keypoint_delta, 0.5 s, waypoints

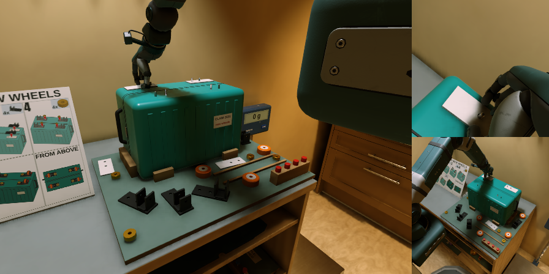R -203 158 728, -10 99 -3, -54 -2 84, 22, tips 16 21 107, 17 71 108, 6 44 68. Base. Camera 399, 0 41 91, 100 -1 0

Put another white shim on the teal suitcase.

R500504500506499491495499509t499492502i499509501m500500502 B500500500
